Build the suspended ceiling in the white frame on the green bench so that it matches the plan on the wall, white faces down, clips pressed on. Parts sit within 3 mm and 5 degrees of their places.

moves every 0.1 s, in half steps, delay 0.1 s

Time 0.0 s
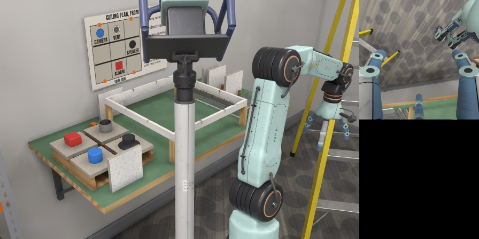C528 R632672542501600501400501498142t500418647i571541647m429541647e566586490

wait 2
R500502500e502494502
Re504486501
Re505480503
R500502500e507476505
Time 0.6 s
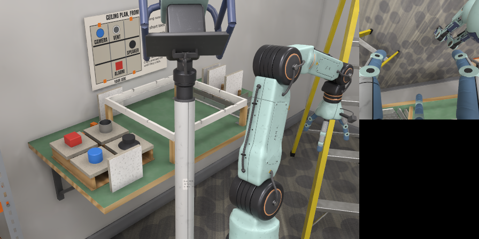C528 R632672542501600501400501498142t500418647i571541647m429541647e567584490

Re507472505
Re509468507
Re512464508
Re514460510
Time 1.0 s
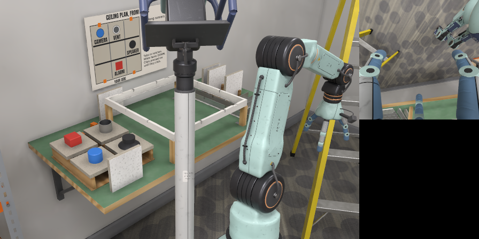C528 R632672542500600501400500498142t500418647i571541647m429541647e569577492

Re514458512
Re514460512
Re516460511
Re516462511
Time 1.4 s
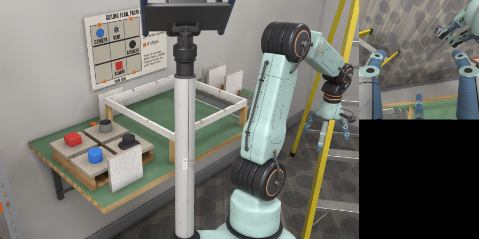C528 R632672542500600501400500498142t500418647i571541647m429541647e571570494

Re514466510
R498500500e512472508
Re509478507
R500496498e507482505
